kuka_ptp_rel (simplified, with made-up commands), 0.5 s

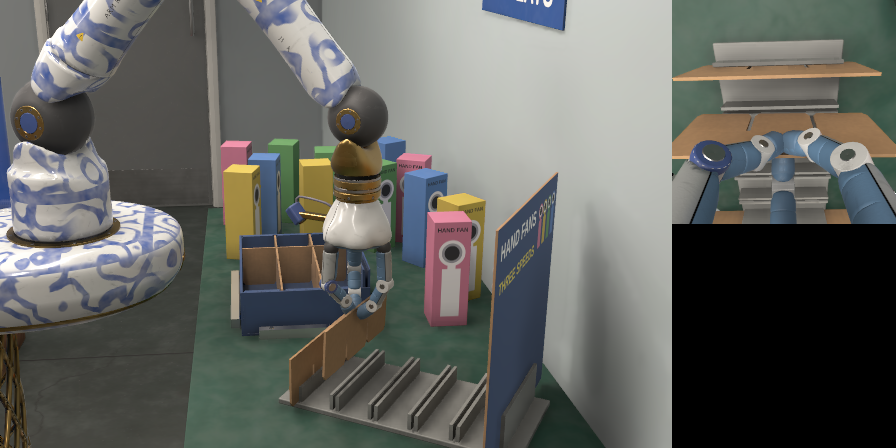R joints 29 34 -1 106 1 39 -53, 451 -230 119, 0 0 -100, 93 37 0, 0, tips 0 -7 145, 6 2 146, -8 4 146. Torso joints 580. Base. Camera 244 -1251 569, 17 94 -31, 98 -17 0

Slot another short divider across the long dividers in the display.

PTP_REL {A1 -12.89, A2 -13.43, A3 -2.77, A4 10.37, A5 1.24, A6 3.06, A7 25.03}
GRIP(26.3)
